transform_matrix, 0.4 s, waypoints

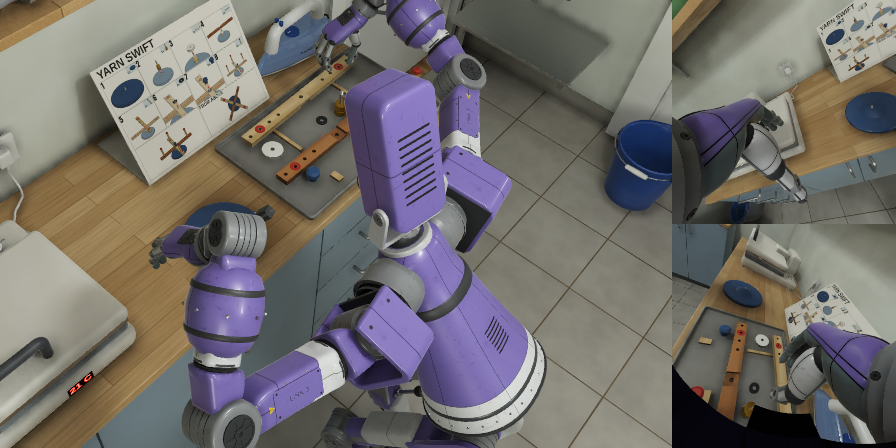R 502 -466 195, -2 4 -100, 56 83 3, 42, tips 15 18 124, 21 75 125, 4 75 125, -12 76 122. L 375 280 336, 0 0 -100, -100 0 0, 96, tips 15 12 123, 21 -106 124, 4 -106 125, -13 -107 122. Base. Camera -130 843 1465, 25 -55 -80, -86 -50 8
right matrix: -0.828 0.560 -0.016 0.502 0.559 0.828 0.044 -0.466 0.038 0.028 -0.999 0.195; gripper: 0.042; thumb: 0.015 0.018 0.124; index: 0.021 0.075 0.125; middle: 0.004 0.075 0.125; ring: -0.012 0.076 0.122
left matrix: 0.001 -1.000 -0.001 0.375 -1.000 -0.001 0.000 0.280 0.000 0.001 -1.000 0.336; gripper: 0.096; thumb: 0.015 0.012 0.123; index: 0.021 -0.106 0.124; middle: 0.004 -0.106 0.125; ring: -0.013 -0.107 0.122
base: 0.000 0.000 0.000

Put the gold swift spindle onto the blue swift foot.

right matrix: -0.817 0.576 -0.003 0.497 0.576 0.817 0.002 -0.492 0.004 0.000 -1.000 0.203; index: 0.021 0.076 0.125
left matrix: 0.001 -1.000 0.000 0.375 -1.000 -0.001 0.000 0.279 0.000 0.000 -1.000 0.336
